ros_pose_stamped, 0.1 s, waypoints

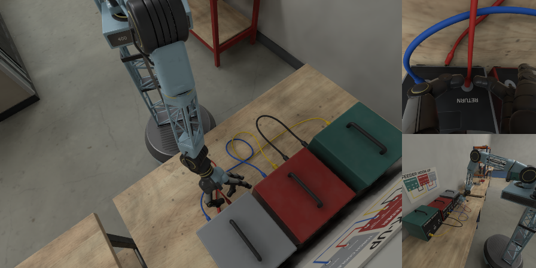R 802 190 937, 46 29 -84, -44 90 7, 17, tips 0 -21 158, 30 111 168, 0 19 161, -30 104 172. Base. Camera 1019 142 1952, -47 1 -88, 22 97 -11
pose: {position: {x: 0.8017, y: 0.1902, z: 0.9368}, orientation: {x: -0.207, y: 0.936, z: 0.096, w: 0.268}}
gripper: {position: 0.0168}
thumb: {thumb_x: 0.0000, thumb_y: -0.0213, thumb_z: 0.1576}
index: {index_x: 0.0303, index_y: 0.1111, index_z: 0.1679}
middle: {middle_x: 0.0000, middle_y: 0.0188, middle_z: 0.1606}
ring: {ring_x: -0.0303, ring_y: 0.1036, ring_z: 0.1716}
base: {forward: 0.0000, left: 0.0000, turn_left: 0.000}

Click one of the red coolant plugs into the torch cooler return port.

pose: {position: {x: 0.7980, y: 0.1878, z: 0.9363}, orientation: {x: -0.201, y: 0.935, z: 0.093, w: 0.276}}
gripper: {position: 0.0175}
thumb: {thumb_x: 0.0000, thumb_y: -0.0207, thumb_z: 0.1577}
index: {index_x: 0.0303, index_y: 0.1167, index_z: 0.1635}
middle: {middle_x: 0.0000, middle_y: 0.0195, middle_z: 0.1603}
ring: {ring_x: -0.0303, ring_y: 0.1137, ring_z: 0.1651}
